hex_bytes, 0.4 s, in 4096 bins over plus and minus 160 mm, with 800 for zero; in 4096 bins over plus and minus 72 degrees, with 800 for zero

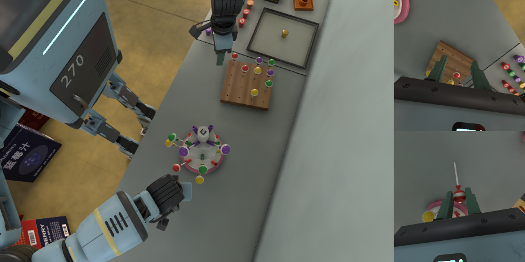R -72 720 35, 3 100 9, -100 3 0, 25. L 68 597 473, -1 100 0, -11 0 99, 50. Base. Camera 1609, -1 95 32, 100 1 0

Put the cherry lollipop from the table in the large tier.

8D166A76C7A06CC953D298037FF7FC8008008008AD800800800
